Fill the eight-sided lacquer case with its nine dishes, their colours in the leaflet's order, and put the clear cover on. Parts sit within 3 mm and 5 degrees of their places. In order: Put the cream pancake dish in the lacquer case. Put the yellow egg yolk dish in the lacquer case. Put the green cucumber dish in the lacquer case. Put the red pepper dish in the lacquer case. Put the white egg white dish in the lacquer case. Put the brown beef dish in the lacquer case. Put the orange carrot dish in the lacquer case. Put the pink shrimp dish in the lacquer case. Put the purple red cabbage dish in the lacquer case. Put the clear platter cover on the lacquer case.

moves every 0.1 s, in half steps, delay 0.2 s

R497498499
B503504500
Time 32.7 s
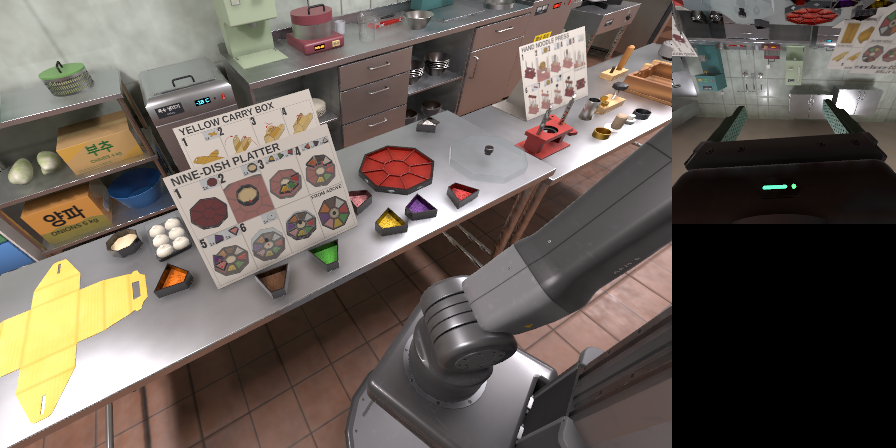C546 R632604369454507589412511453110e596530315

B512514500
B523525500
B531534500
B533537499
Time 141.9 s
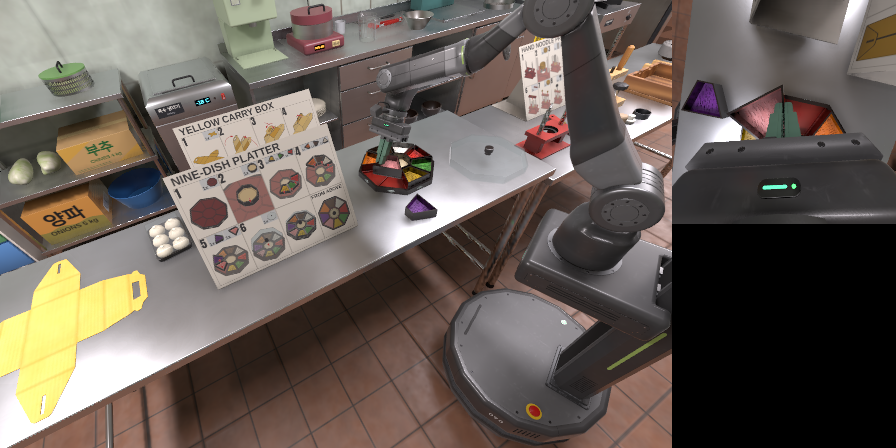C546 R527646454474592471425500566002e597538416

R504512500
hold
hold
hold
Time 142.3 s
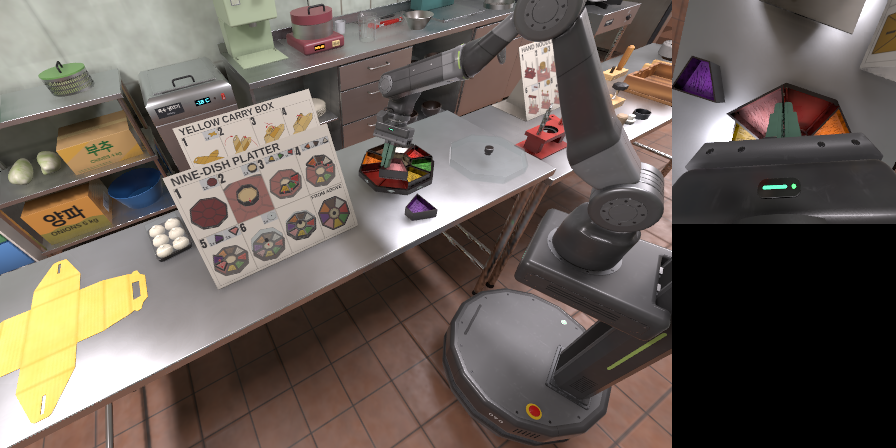C546 R530651456476592469421500561002e596541419

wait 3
R500500500
R500504500
R500508500499500498500
R502508499
R502508499
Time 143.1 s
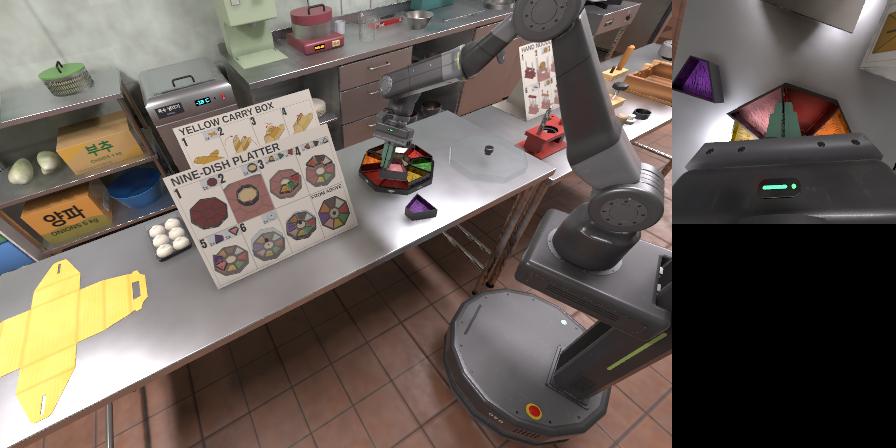C546 R530652456476592469421500561002e595541419

R502508499
R502510499
R502510499
R502510499
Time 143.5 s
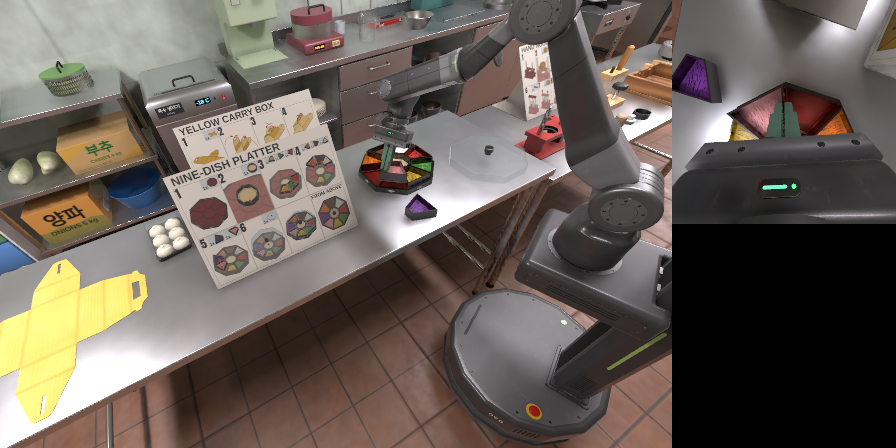C546 R530654456477592469421501561002e594542420

R502510499
R502510499
R502510499
R502508499
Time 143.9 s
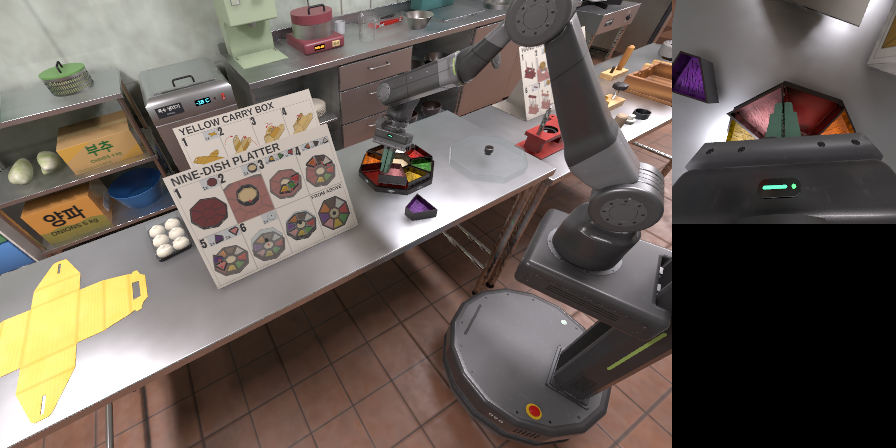C546 R530657456477592469421500561002e593543421

R502508499
R502510499
R501510497
R501510497
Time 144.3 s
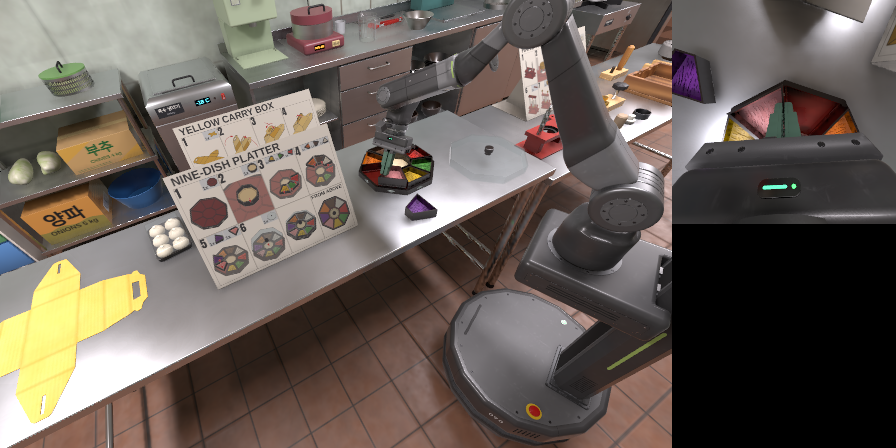C546 R530659456477592469421501561002e592544421

R502510499
R502508499
R502502499
hold
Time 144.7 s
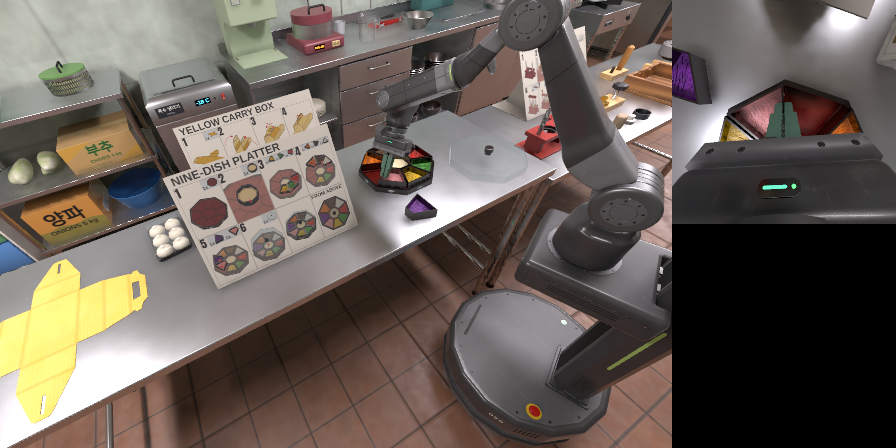C546 R530662456477592469421500561002e591545422

hold
R502500499500500500518
hold
hold
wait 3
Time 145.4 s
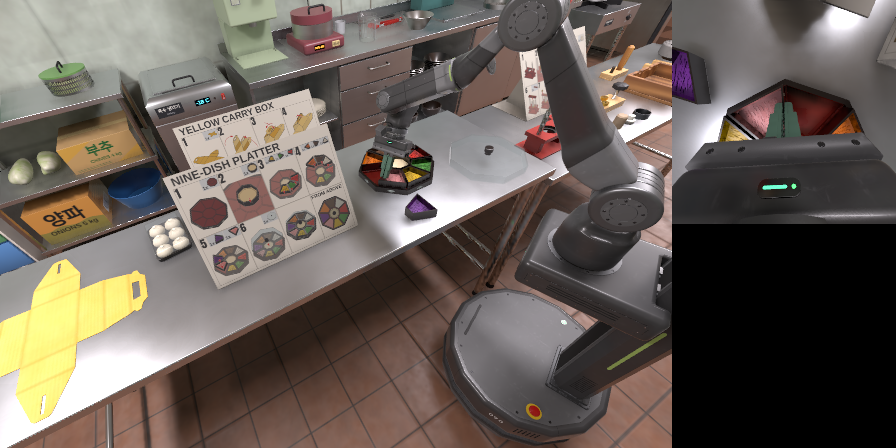C546 R530662456477592469421500561008e591545422

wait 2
R502488499
R502476499
R505454496503498501500
R508440489505494502500
